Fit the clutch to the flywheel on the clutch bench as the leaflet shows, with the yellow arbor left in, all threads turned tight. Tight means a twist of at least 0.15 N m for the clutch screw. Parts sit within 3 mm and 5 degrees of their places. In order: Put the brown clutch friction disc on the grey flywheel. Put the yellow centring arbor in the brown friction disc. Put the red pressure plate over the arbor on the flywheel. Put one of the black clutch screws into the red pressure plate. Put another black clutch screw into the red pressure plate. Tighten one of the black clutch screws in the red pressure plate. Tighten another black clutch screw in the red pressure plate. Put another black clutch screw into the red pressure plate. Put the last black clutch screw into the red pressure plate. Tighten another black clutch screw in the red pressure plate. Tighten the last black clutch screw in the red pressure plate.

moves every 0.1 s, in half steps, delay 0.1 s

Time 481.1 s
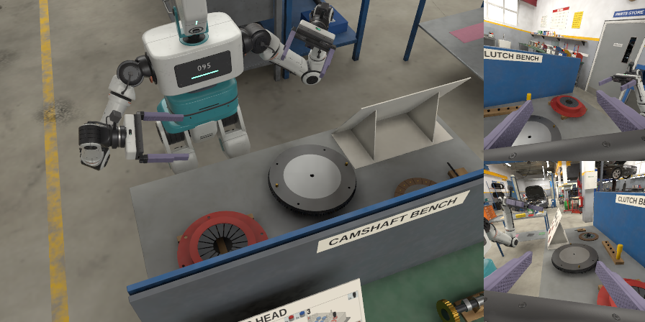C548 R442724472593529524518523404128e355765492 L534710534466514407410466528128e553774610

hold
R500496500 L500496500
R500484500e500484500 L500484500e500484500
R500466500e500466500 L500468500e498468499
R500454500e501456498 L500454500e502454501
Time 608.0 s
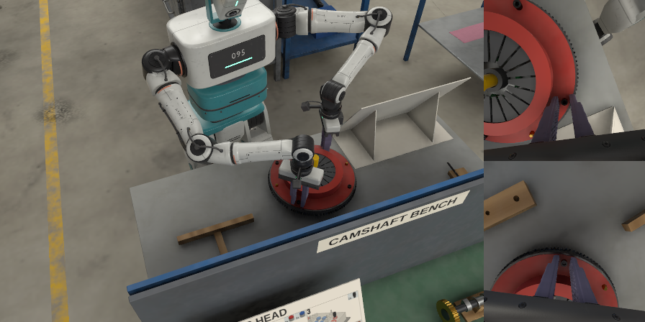C548 R528788454500600500405500531021e455731465 L557787514500600500485500599022e599695571

R500500500500410500500e498492493 L500500500498398499500
R500500500500412500500 L500500500500398500500
R500500500500412500500 L500500500500400500500e500504500
R500498500502412501500 L500500500500400500500
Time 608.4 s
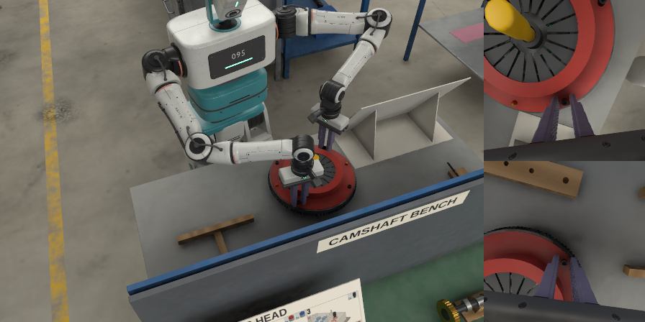C548 R529788454500600500407500464021e455728463 L557788514500600500420500560022e599697572

R500500500502418501500 L498500499499406502500
R501500498501448498500 L500500500499442502500
L502500501500480500500
R500500500500498500500 L500500500
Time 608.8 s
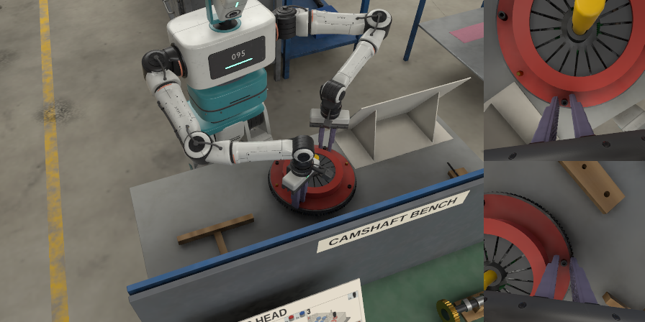C548 R528788453500600500434500425021e454726461 L557787514500600500401500510022e599698572

R499500502500500500478 L500500500500502500478
hold
R500500500 L500500500500500500500
hold
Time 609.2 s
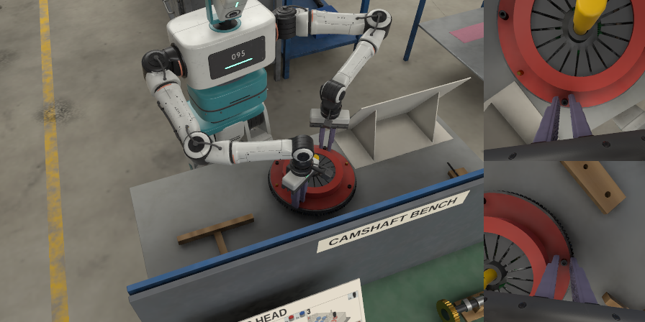C548 R528788454500600500434500424021e454726461 L557787514500600500401500510012e599698572

hold
hold
R501500498500506500500 L500500500500508500500e498492493
R501500498500538500500e503506505 L500500500500542500500
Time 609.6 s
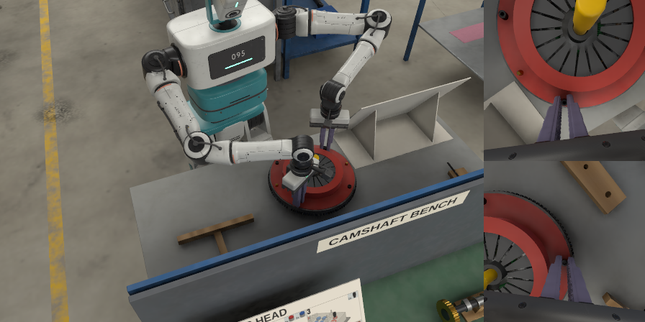C548 R528788454500600500434501425011e454726461 L557787514500600500401500511012e599698572

R501500498500572500500 L500500500501580498500
R501500498499588502500 L500500500501598498500e499492496
R501500498499590502500 L500500500500602500500
R499500498498590499500 L500500500500600500500
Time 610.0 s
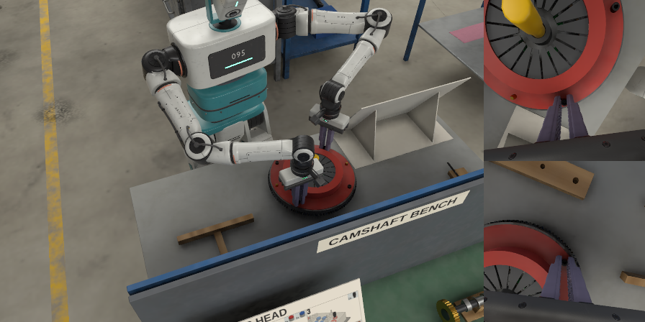C548 R529788454500600501405500469011e455728463 L557787514500600500424500565012e599697572

R499500498498590499500 L500500500500600500500
R499500498499588502500 L500500500500600500500e499494498
R499500498499588502500 L502500501500600500500
R499500498500590500500 L502500501501600498500
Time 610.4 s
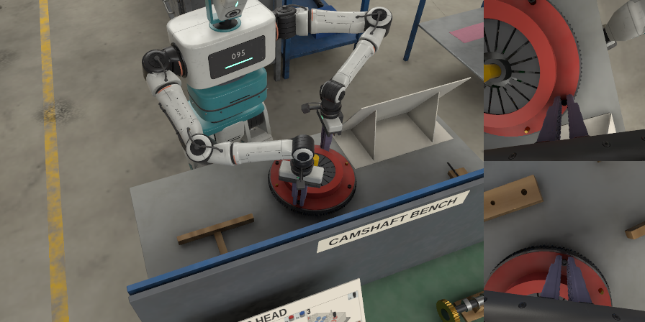C548 R529788454500600500406500535011e455730464 L557787514500600500490500600012e599696572

R499500498500590500510 L501500498501600498510e499494496
R499498498499588502500 L501500498500602500500
R496498499499582502500 L501500498500594500500e499490496
R496498499499552502500e503506511 L501500498500558500500
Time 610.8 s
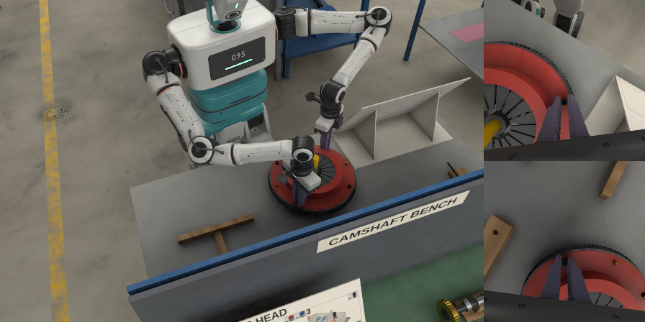C548 R529788454500600500449500586020e456734466 L557787514500600500562501579022e599695571

R499502502500518500500
L499502502500502500500
R502498501
hold
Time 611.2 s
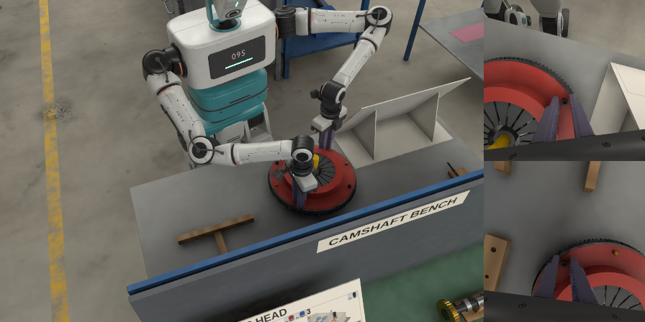C548 R528788454500600500463500593021e456735467 L557788514500600500574500567022e599694571

hold
hold
R500500500500462500500 L500500500500458500500
R500500500500424500500 L500500500500416500500
R501500498500412500500 L502500501500400500500e500500500
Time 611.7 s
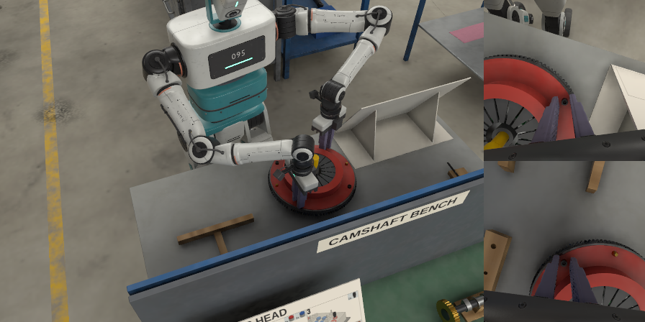C548 R529788454500600500452500588021e456734467 L557788514500600500565500576022e599694571

R500500500500412500500 L500500500500398500500
R500500500501412498500 L500500500500400500500
R500502500502410499500 L500500500500400500500
R500500500500410500500e498492491 L500500500500400500500
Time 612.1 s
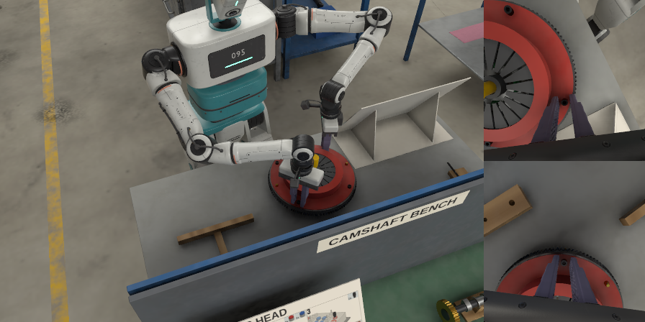C548 R529788454500600500408500539021e455730464 L557788514500600500494500600022e599695571

R500500500500412500500 L500500500500400500500e500502500
R500500500500412500500 L500500500500398500500
R501498498500412500500 L500498500498398499500
R500500500500412500500 L500500500498400499500e501506504
